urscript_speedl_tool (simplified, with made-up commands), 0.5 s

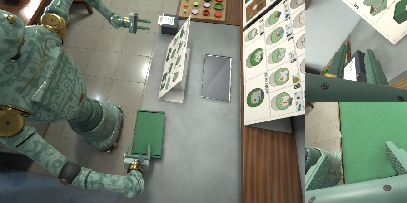R -109 874 104, 1 56 83, 99 14 -10, 96. L -61 812 853, 99 15 -7, -17 92 -36, 31. Base. Camera 975, -4 93 37, 100 4 0

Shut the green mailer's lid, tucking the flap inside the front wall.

right: speedl(in_tool([0.000, 0.000, 0.000, 0.00, 0.00, 0.00]), a=5)
right: rq_move(32)
left: speedl(in_tool([-0.216, -0.092, 0.013, -0.03, -0.03, 0.50]), a=5)
left: rq_move(183)
set_base([0.000, 0.000, 0.000])
